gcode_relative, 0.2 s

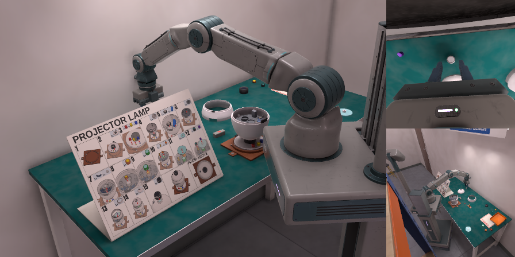R 549 -480 52, -1 1 -100, -77 -64 0, 40. Base. Camera 363 983 790, 1 -88 -48, -100 1 -5

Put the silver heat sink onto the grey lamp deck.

G91 G1 X0.1 Y-1.3 Z-10.8
